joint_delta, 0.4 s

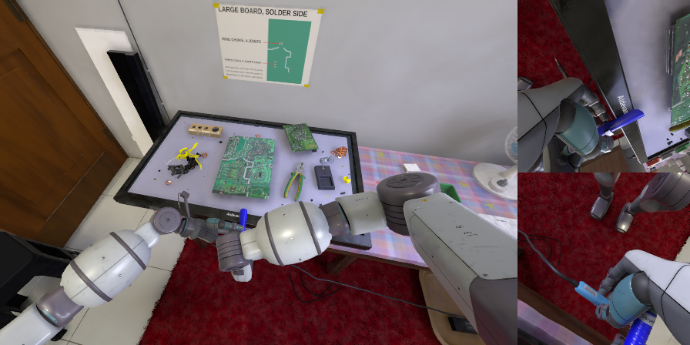R joints 88 20 -112 108 41 -75 -69, 470 40 522, 69 -9 -72, -71 10 -70, 13, tips 20 42 153, 31 75 154, 6 76 155. L joints 36 43 -35 103 89 -58 103, 524 70 611, -3 -100 1, -1 1 100, 30, tips 21 -34 153, 30 -85 155, 6 -84 155. Torso joints 380. Base. Head 0 52. Camera 227 0 1323, 62 0 -78, 0 -100 0

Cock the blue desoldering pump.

R505504514481550516472487t504529489i499481493m500489495 L503497499494502496501499t500501500i500502500m500500500 B500500500
